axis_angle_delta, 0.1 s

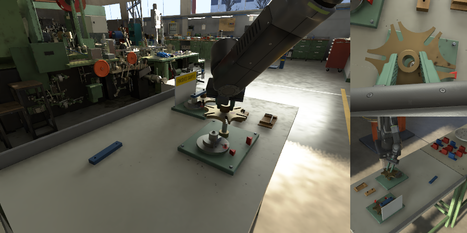R 613 -109 136, 41 -45 -79, -76 -65 -1, 33. Base. Camera 171 309 376, 81 -40 -43, -45 -89 -1

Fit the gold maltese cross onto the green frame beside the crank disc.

position: -0.6 -0.3 -1.1; rotation: -0.19 0.71 -0.68 0.9; gripper: 0.0
base: 0.0 0.0 0.0
